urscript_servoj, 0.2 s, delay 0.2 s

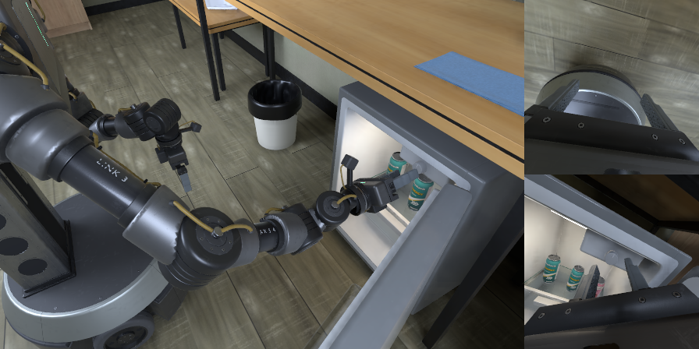R joints 36 43 -63 63 33 -3 25, 739 -456 522, 100 0 0, 0 -77 64, 46. L joints 5 -7 -48 105 -4 -114 52, 314 -33 394, 0 0 -100, 0 -100 0, 110. Torso joints 389. Camera 229 -809 1061, 30 67 -68, 88 -47 -7
servoj([0.6292, 0.7428, -1.0998, 1.0953, 0.5727, -0.0509, 0.4297]) # right
rq_move(148) # right
servoj([0.0787, -0.1271, -0.8379, 1.8409, -0.0659, -1.9890, 0.9044]) # left
rq_move(0) # left
set_torso([0.389])

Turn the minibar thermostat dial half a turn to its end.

servoj([0.7139, 0.6404, -1.0813, 0.8828, 0.5043, 0.0430, 0.4512]) # right
rq_move(204) # right
